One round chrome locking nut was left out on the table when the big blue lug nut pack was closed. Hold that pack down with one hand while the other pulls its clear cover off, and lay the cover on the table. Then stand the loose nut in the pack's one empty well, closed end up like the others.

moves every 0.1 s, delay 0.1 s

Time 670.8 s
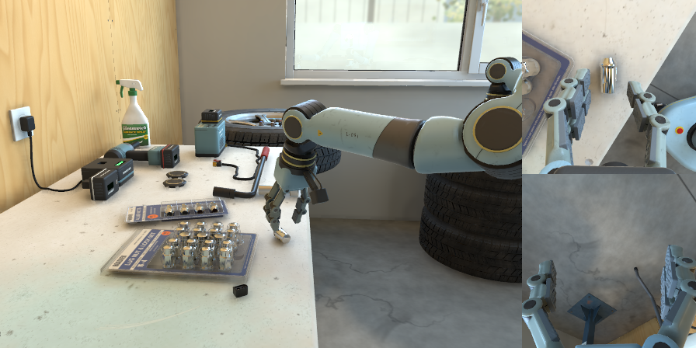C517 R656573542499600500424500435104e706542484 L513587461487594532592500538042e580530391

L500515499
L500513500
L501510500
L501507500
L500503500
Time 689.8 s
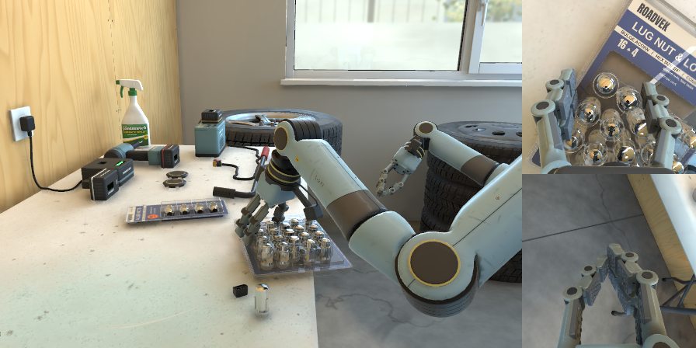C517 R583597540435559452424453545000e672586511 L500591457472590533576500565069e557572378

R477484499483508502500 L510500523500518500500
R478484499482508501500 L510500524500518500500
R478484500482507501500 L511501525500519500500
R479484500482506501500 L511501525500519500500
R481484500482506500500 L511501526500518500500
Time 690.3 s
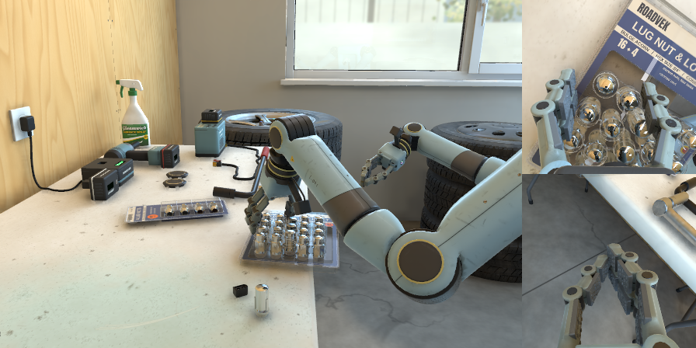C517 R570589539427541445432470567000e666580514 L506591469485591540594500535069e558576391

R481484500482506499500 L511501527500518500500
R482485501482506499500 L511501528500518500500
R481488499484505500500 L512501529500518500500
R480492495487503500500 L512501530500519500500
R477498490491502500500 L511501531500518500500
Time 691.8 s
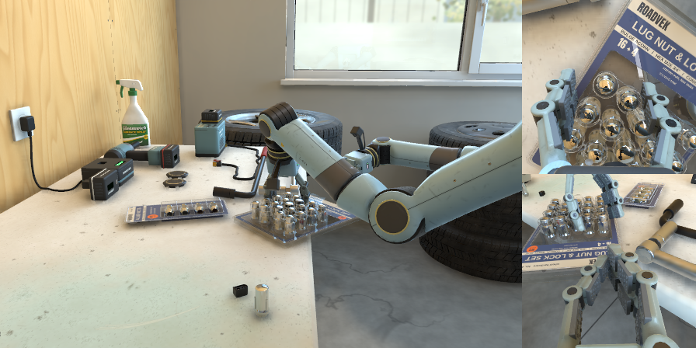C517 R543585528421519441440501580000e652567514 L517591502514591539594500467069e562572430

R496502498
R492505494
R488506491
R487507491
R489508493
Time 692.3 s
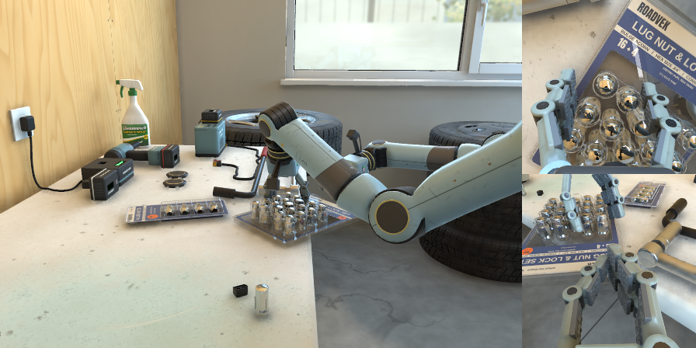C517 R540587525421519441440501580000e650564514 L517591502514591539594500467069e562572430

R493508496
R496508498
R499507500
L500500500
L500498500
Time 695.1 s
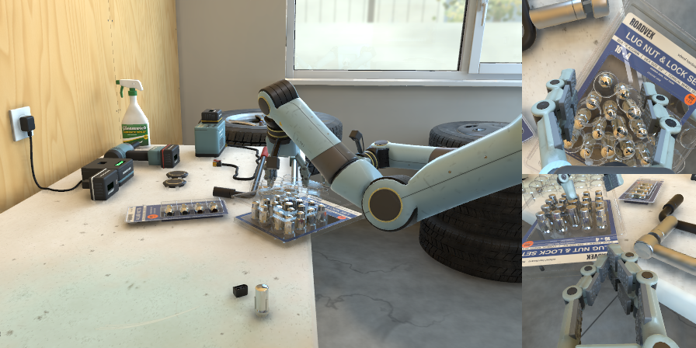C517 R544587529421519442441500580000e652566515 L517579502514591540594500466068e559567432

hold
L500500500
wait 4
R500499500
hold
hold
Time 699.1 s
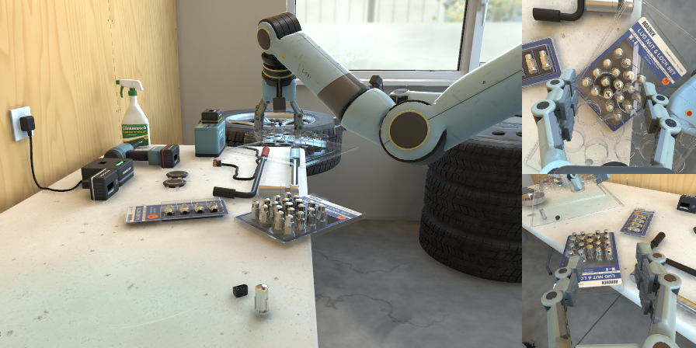C517 R557551536421520442441500580058e660531516 L509548487500591542600500498068e560534418

R535499514 L476510453500473500500
R533499514 L475510453500473500500
R531499513 L475510453500473500500
R525499510 L475510452500473500500
R517499507 L476510452500473500500
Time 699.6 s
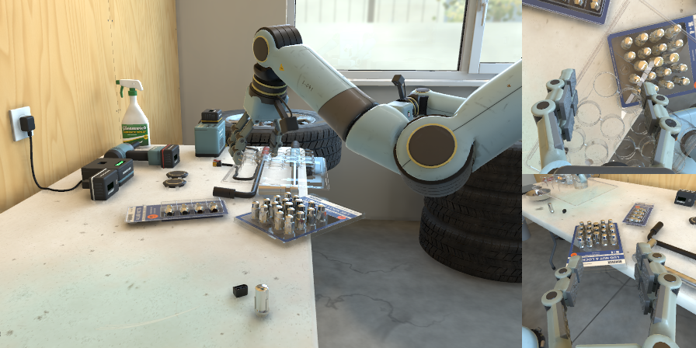C517 R574551544421520442441500581058e672541517 L496554462480591537589500546068e558537393

R510500503 L476510452500472500500
L476511452499472501500
R501499500 L476510451499473501500
L476510451500473500500
R500499500 L476510451500472500500
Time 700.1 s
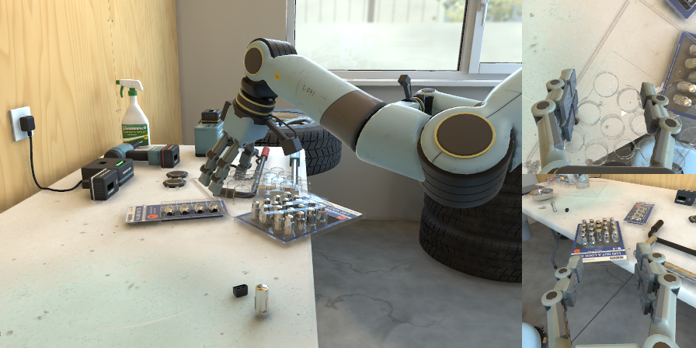C517 R578551545421520441440500580058e676543518 L483559437465591523556500583068e558532372

L476510451500472500500
L477510451500473500500
L477510451500473501500
L477510451499472501500
L477510452499472500500
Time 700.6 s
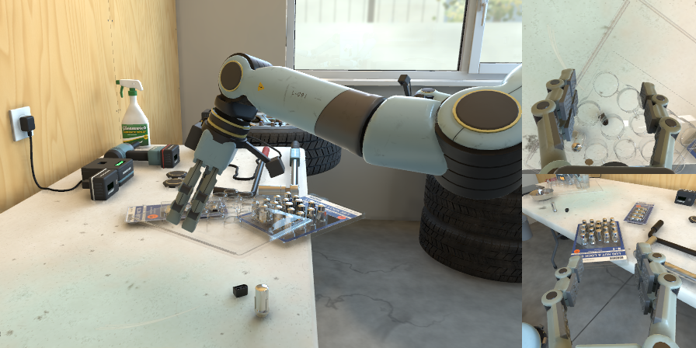C517 R578551545421520441440500580058e676543518 L470566411458591504509500600068e557525361

L478510452499473500500
L478510452500473501500
L478510452500472501500
L479511453499472500500
L482516459499476500500
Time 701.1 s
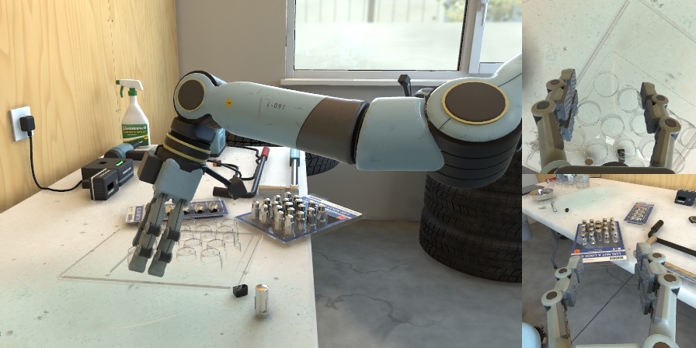C517 R578551545421520441440500580058e676543518 L458571386462591484459499591068e555523365

L486523469499482501500
L492531481499489501500
L497536493499495501500
L500534499
L501528502
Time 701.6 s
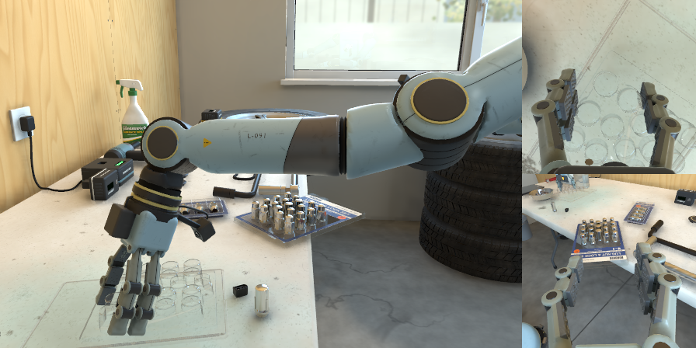C517 R578551545421520441440500580058e676543518 L453586374467591474438500579068e550522378

L501518502
L500510503
L501505502
L502503501
hold
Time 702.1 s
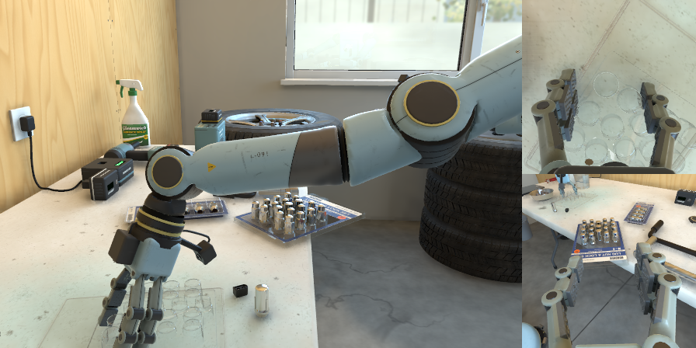C517 R578551545421520441440500580058e676543518 L453593374465590475439498579068e550523382

hold
L502501500499500498512
hold
hold
hold
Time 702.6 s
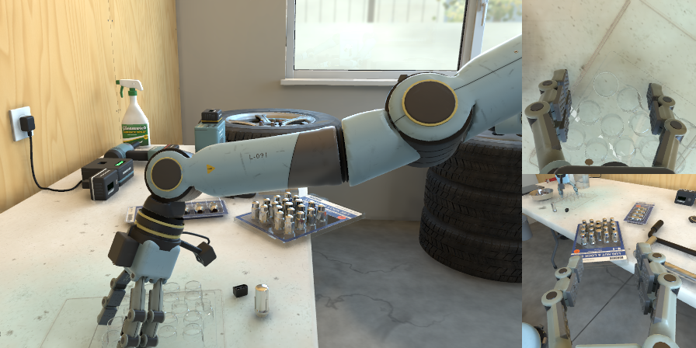C517 R578551545421520441440500580058e676543518 L453594374466590475439499579080e550523382

L501499501
L501497501
L503493502
L505484503
L507476505
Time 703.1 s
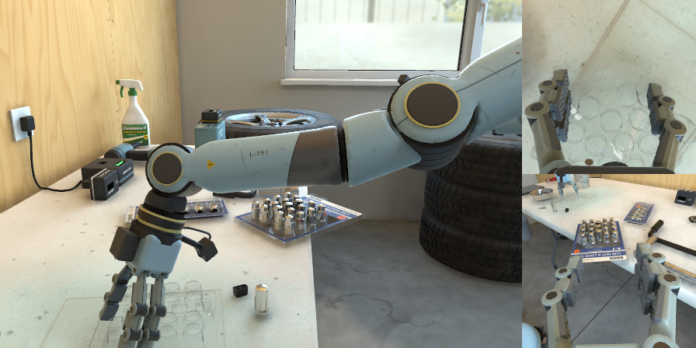C517 R578551545421520441440500580058e676543518 L454592375466590474439499579081e550523381

L510472512500503499500
L514474522500508497500
L518481534500515494500
L522491546500521492500
L524498555501525491500
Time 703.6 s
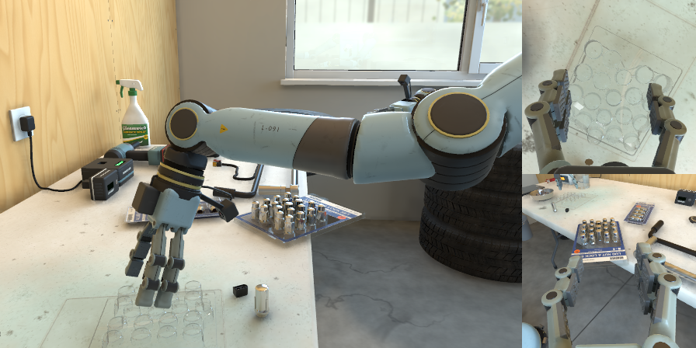C517 R578551545421520441440500580058e676542518 L461580386467592479451503587081e554526372

L526501559501527491500
L527501560501527491500
L528501560500527490500
L528501561500528490500
L528501561501528490500
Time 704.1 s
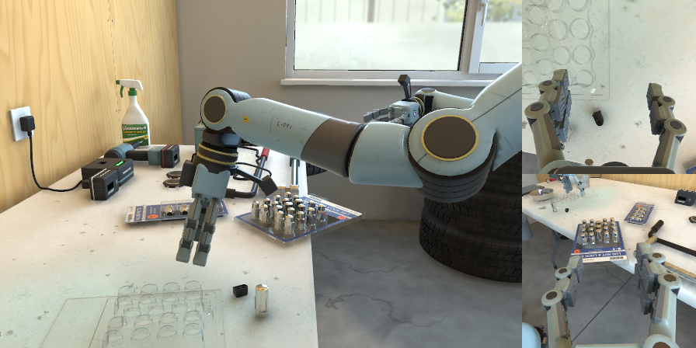C517 R578551545421520441440500580058e676543518 L474580416476597493498507600081e557533379

L528501560501527491500
L527500559500527491500
L527501559500527491500
L528500559501527491500
L528501557501526491500
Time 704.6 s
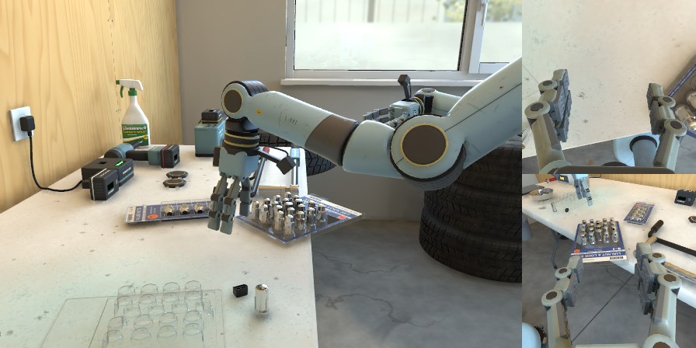C517 R578551545421520441440500580058e676543518 L488581448490600502547503588080e559537400

L526500554500525491500
L521500544500521493500
L515499531500514496500
L509500516500508498500
hold
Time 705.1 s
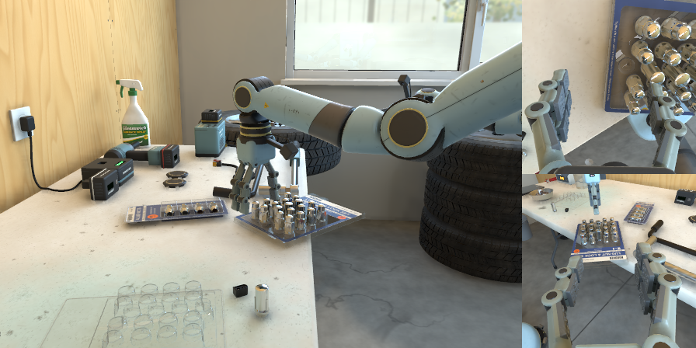C517 R578551545421520441440500580058e676543518 L499581470503600503575495566080e561533421

hold
L500499499501499500460
L500499500501499500460
L500499500500500500460
L500500500500500500460
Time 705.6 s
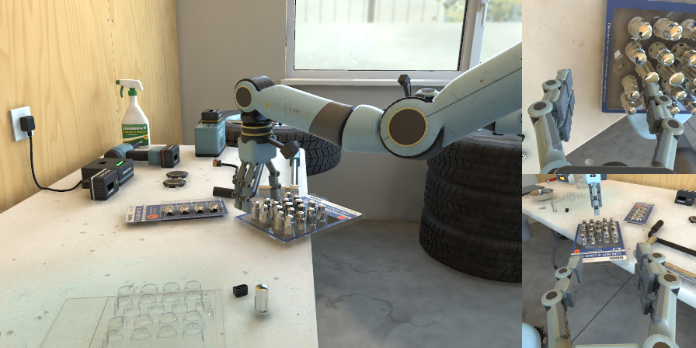C517 R578551545421520441440500580058e676543518 L499581471504600504576495565069e561533422

L501500499500500500469
hold
L500499499
L500501500
L500504500
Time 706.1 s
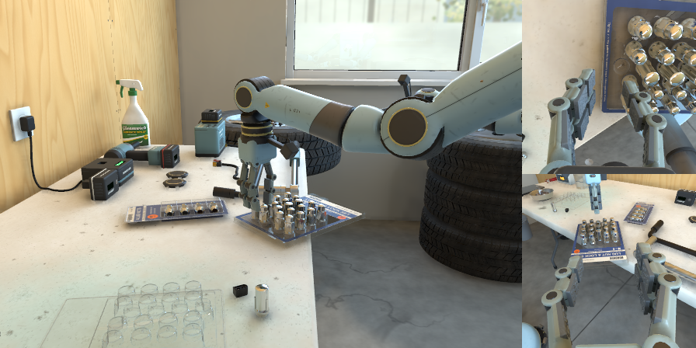C517 R578551545421520441440500580058e676543518 L499581471504600504576495565032e561533422

L500510500500499500500
L500515500
L500518500
L501519500
L501518500
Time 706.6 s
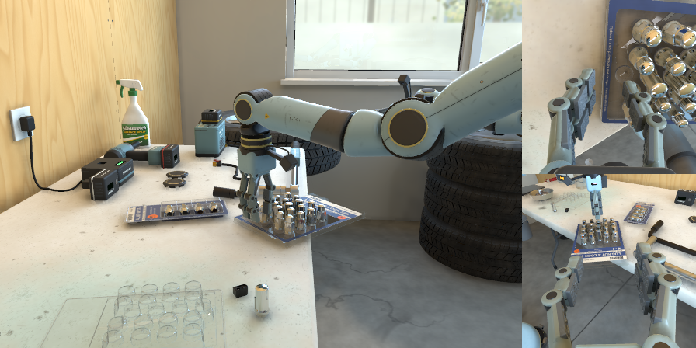C517 R578551545421520441440500580058e676543518 L499588471504600504575495566032e562533422

L501514500
L500511499
L500509499
L500507500
L500504500
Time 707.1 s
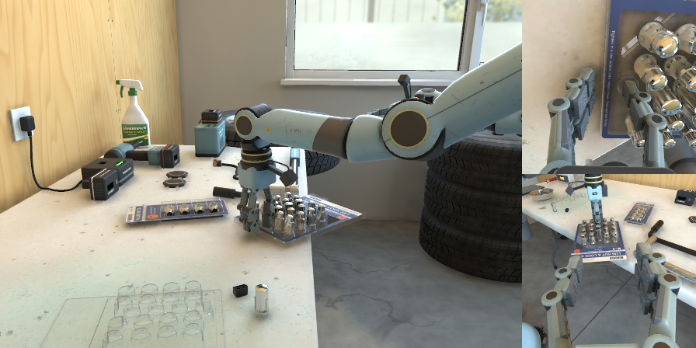C517 R578551545421520441440500580058e676543518 L499595471504600504575495566032e562534423

L500502500
hold
hold
L501499499500500500468
hold
hold
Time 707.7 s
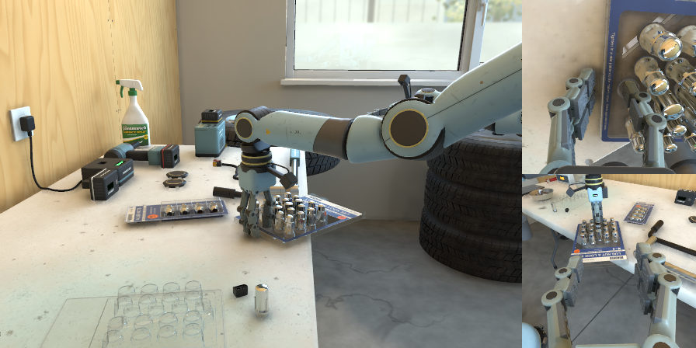C517 R578551545421520441440500580058e676543518 L499596471504600504575495566031e562534423

hold
L500500499
hold
hold
L500500497500498500500
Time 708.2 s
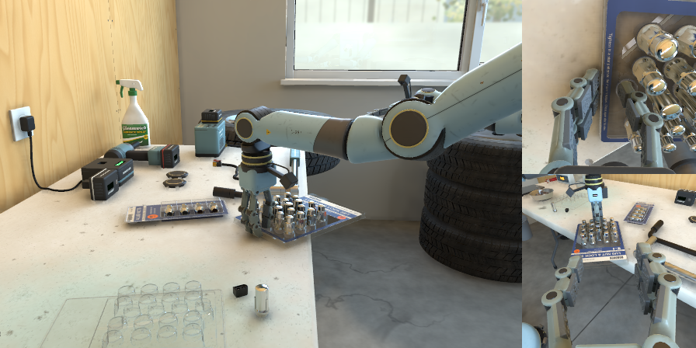C517 R578551545421520441440500580058e676543518 L499596471504600504576494565022e562534423

L501500494500497500500
L503500488500495500500
L505500483500494500500
L506500477500491500500
L507500471500488500500
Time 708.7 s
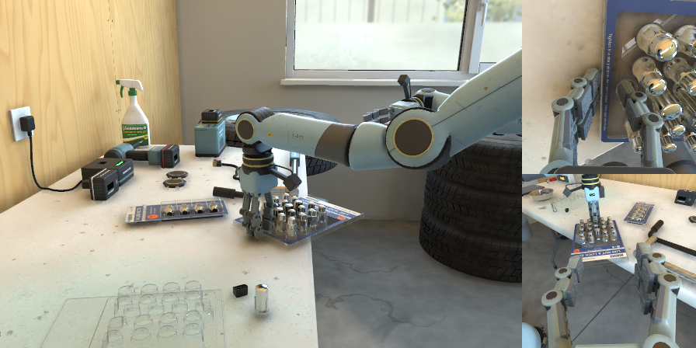C517 R578551545421520441440500580058e676543518 L500596467504600505571494570021e563537418

L509500467499486500500
L511500465499485500500
L511500465499484500500
L511500467499483500500
L511500469499482500500
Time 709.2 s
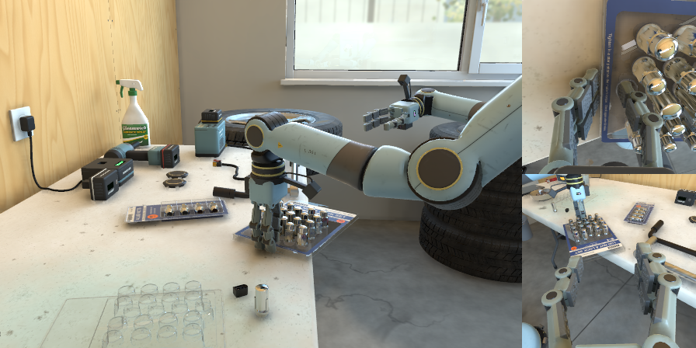C517 R578551545421520441440500580058e676542518 L505596451503600506551494586021e567546399

L512500472499483500500
L512500474499483500500
L512500476499483499500
L512500478499483499500
L512500479499483499500
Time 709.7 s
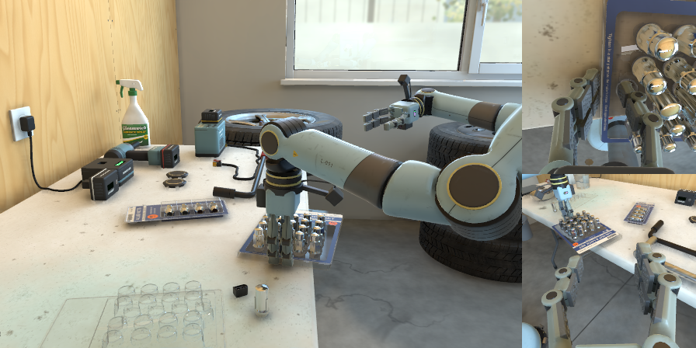C517 R578551545421520441440500580058e676542518 L511596437501600506522494597021e569547380

L512500481499482499500
L512500483499482499500
L511500485499482499500
L510500487499483499500
L510500489499483499500
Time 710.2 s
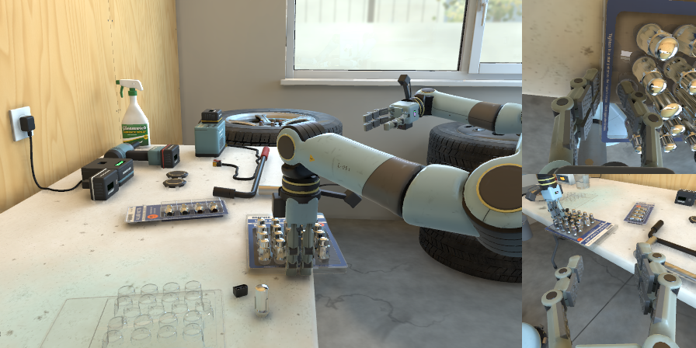C517 R578551545421520441440500580058e676543518 L517596428499600506491493599021e571544366

L509500491499482499500
L508500493499482499500
L507500495499482499500
L506500497500482499500
L505500498500482499500
